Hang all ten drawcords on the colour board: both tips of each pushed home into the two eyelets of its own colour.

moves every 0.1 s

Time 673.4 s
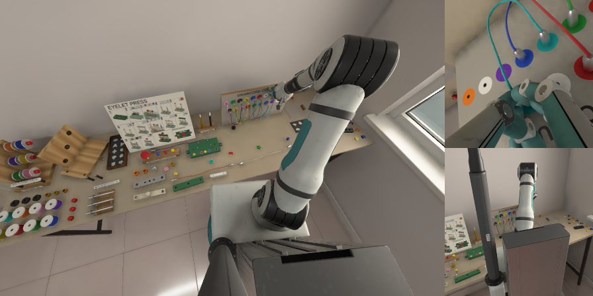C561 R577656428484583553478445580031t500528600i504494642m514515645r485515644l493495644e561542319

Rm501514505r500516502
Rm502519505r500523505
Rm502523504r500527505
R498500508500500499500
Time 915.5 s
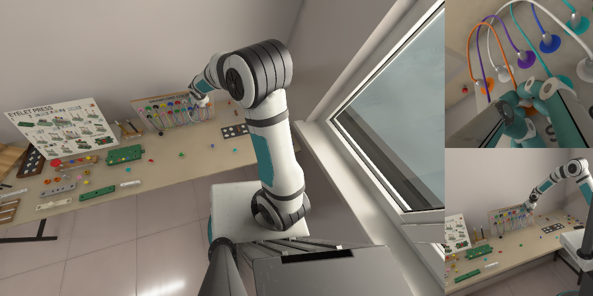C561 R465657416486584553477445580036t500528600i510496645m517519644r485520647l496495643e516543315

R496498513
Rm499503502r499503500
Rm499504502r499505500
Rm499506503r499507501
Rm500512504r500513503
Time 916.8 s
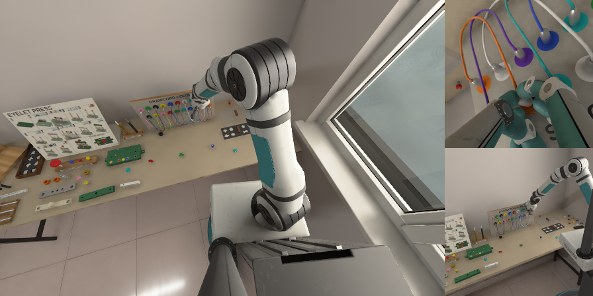C561 R465657415483578560478438575035t500528600i510495645m515518643r484519646l496494642e517542312

R499499511502500501500m499498499r498500500
R499499511502500501500m501502502r499505502
R499499511
Rm503510506r503512504
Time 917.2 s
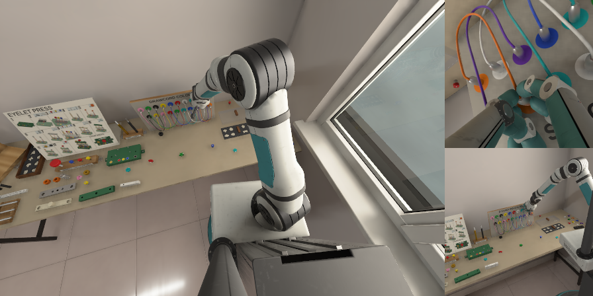C561 R465657416482577562478436573031t500528600i511494645m515515642r483514644l496493642e516542313

R499499510m503514506r505519505
Rm503517506r504522505
Rm503522506r502525505
R498498510m502525505r501526504
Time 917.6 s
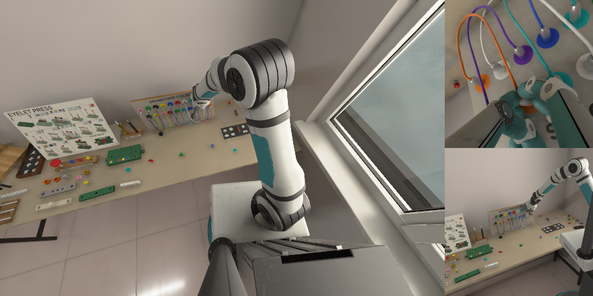C561 R465657416482576562478435573035t500528600i511497645m517518645r484518647l496495642e516542313

Rm500525504r502525503
hold
R499496507497501499500
R499495502494501498500
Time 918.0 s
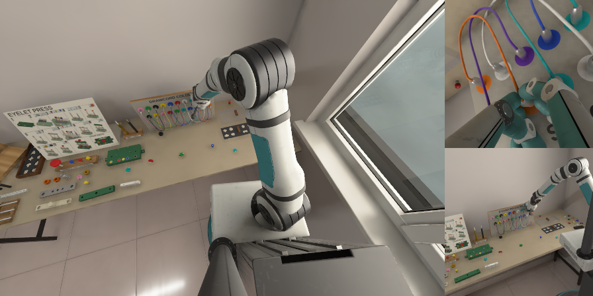C561 R465657415483578561478437574038t500528600i511499645m517521647r485521647l496498642e517542313

R499494498492500498500
R499494498493500499500m498496497r499498499
Rm498491495r498492497
Rm499487494r498487495
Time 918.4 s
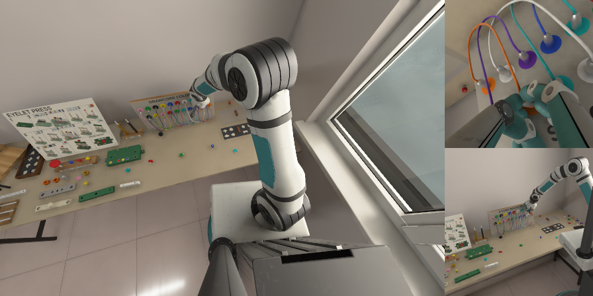C561 R465657413485583554477444579038t500528600i511500645m515521645r485522647l497499641e517541311

Rr498490496
R500497499i488502493m501500500r500499500
Rm501505503r501505502
Ri508497500m500507505r502507503l491497503
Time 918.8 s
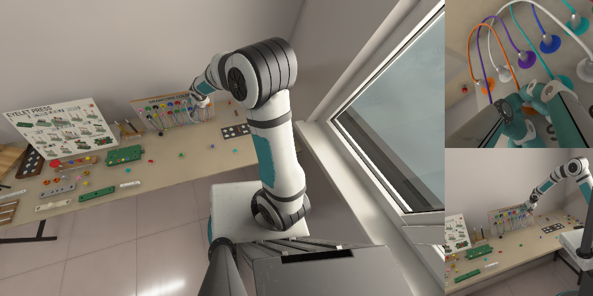C561 R465657413485583554477444580033t500528600i511500645m516516643r483516645l497499641e517541311

Ri509497500l491497501
Ri509497500l489497503
Ri503498501l490497504
Ri499499501l494498504
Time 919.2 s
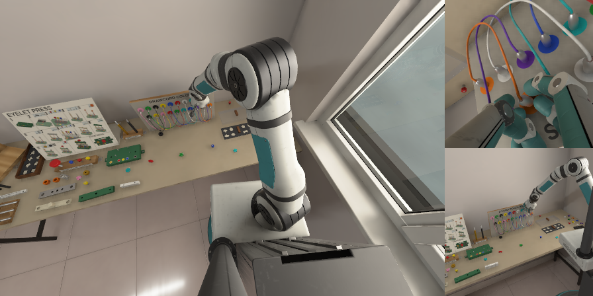C561 R465656413485583554477444580037t500528600i519497645m516521647r485521646l486495644e517541311

Ri497499501l498499502
Rl500500501
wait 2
Ri499499501
hold
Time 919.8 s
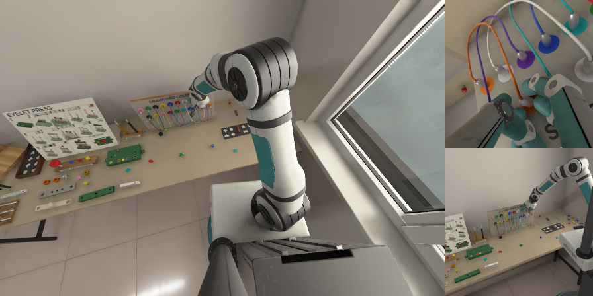C561 R465656413485583554477444580037t500528600i516496646m516521647r485521646l484494647e517541311

hold
hold
R504494489
R506489479500499500500
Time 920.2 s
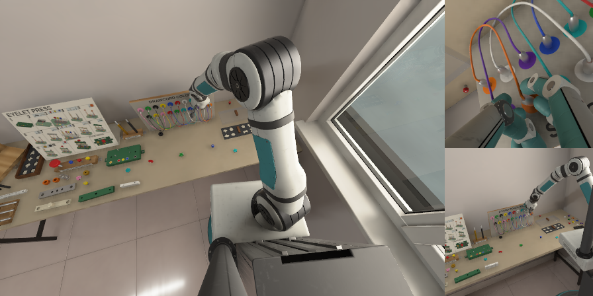C561 R466655410485583554477444580037t500528600i516495647m516521647r485521646l484495647e518540309

R503482473500494500500
R498478472499490500500
R492479479498487500500
R488483488497485499500
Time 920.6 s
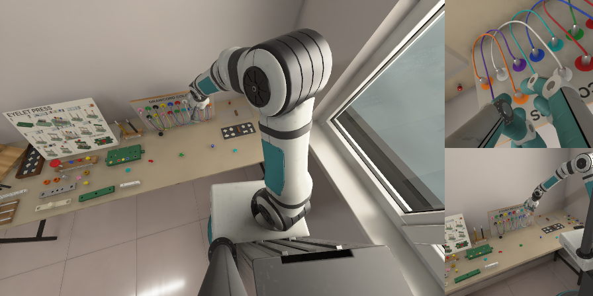C561 R464647400477584549464445576037t500528600i515495647m516521647r485521646l484495647e523534301

R486484493497483499500
R484481493498481499500
R482479492498480499500
R481479491498479499500
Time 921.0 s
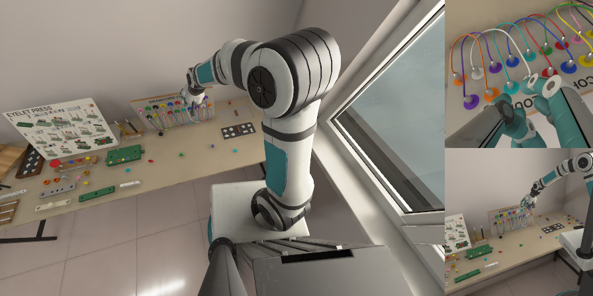C561 R456639397466586538443449564037t500528600i515495647m516521647r485521646l484495647e524533299

R482481492498480499500
R486484494498484499500
R490488496499488499500
R495493497
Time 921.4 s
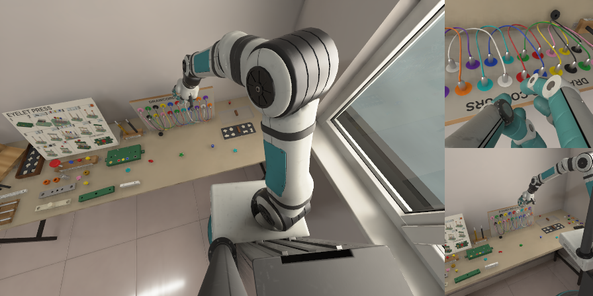C561 R449633394461587529429451551037t500528600i515495647m516521647r485521646l484495647e524533299

hold
hold
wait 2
R502498498t500498504i498500499m498498500r501499500l502501500
R504494491t500467540i502499500m495493500r504494500l499500500
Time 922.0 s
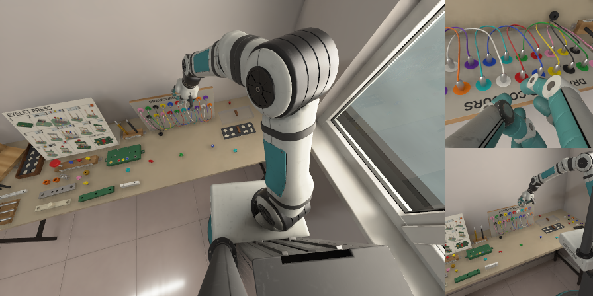C561 R449633394460587529429451551037t500528601i515495647m515521647r485521646l484495647e524533299

R505490484t500457543i505498500m497496500r502497500l495499500
R507487479t500454534i509497500m501501500r499501500l491497500
R507486477t500469512i511497500m504506499r496506500l489497500
R507486477t500480504i512497500m506508500r494508500l489496500
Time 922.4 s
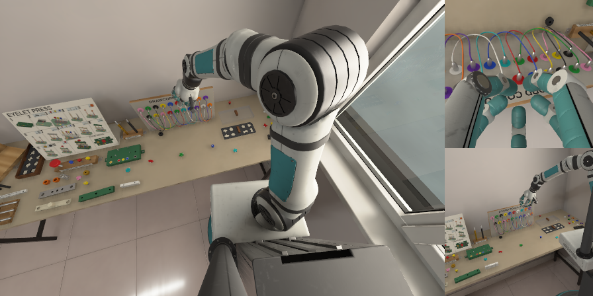C561 R452628386460587529430451551030t500479645i522493646m514519647r486520647l478493646e528530292

R507487478t500486501i512496500m507509500r493509500l489496500
R506488481t500488500i511496500m507510500r493510500l488496500
R505490485t500488500i511496500m507510500r493510500l488496500
R503494491t500488500i511496500m507510500r493510500l488496500
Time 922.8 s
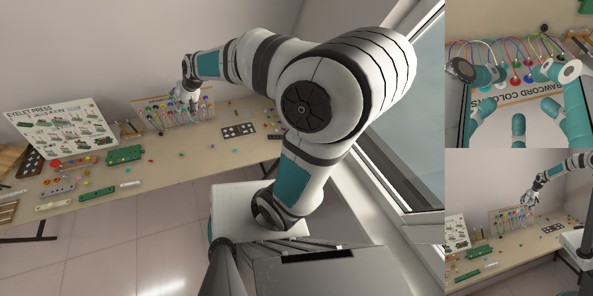C561 R454623378460587529430451551059t500462646i536488646m522530647r478531647l464488646e533527284

R502498497t500488500i512496500m507510500r493510500l489496500
Rt500488500i512496500m507510500r493510500l489497500
Rt500489500i512496500m507510500r493510500l489497500
Rt500491500i509497500m506508500r494508500l490497500
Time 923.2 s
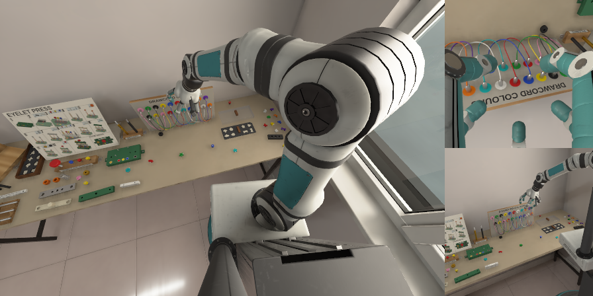C561 R454623378460587529429451551088t500447646i549484647m530542647r469542647l451484646e533527284

hold
Rl497499500
hold
Ri501500500
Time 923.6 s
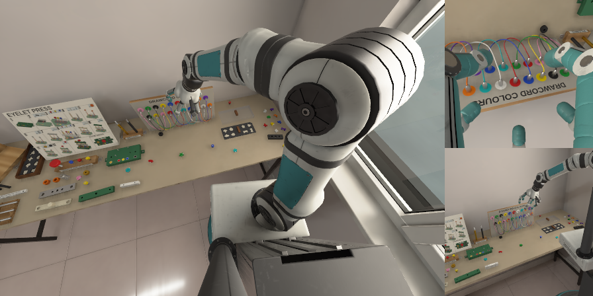C561 R454623378460587529429451551099t500442646i554482647m534547647r466547647l445482646e533527284

hold
hold
hold
hold
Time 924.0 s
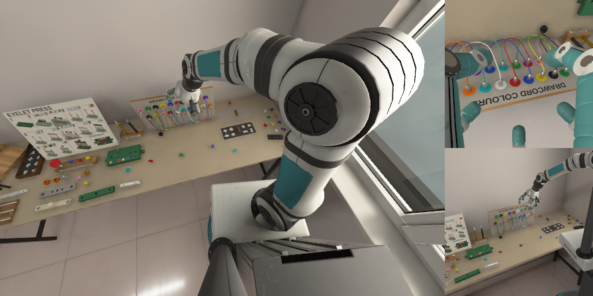C561 R454623378460587529429451551100t500442646i555482647m534547647r466547647l445482646e533527284

hold
hold
hold
hold
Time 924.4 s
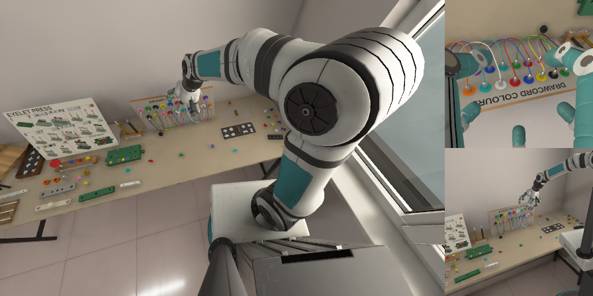C561 R454623378460587529429451551100t500442646i555482647m534547647r466547647l445482646e533527284

done
